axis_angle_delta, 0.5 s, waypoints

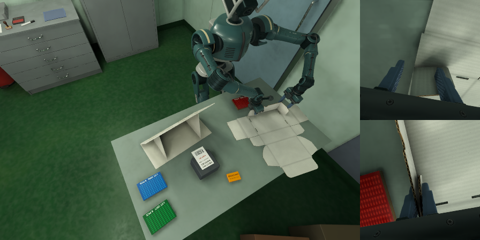R 428 32 41, 6 33 -94, 99 -14 1, 9. L 460 247 45, -3 -20 -98, 99 -14 0, 58. Base. Camera 852 -729 988, -50 24 -83, 41 91 1

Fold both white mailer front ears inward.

right position: 0.0 0.0 0.0; rotation: -0.78 0.01 0.62 0.9; gripper: 0.0
left position: -0.5 -5.7 0.1; rotation: -0.99 0.14 0.01 8.1; gripper: 5.2
base: 0.0 0.0 0.0
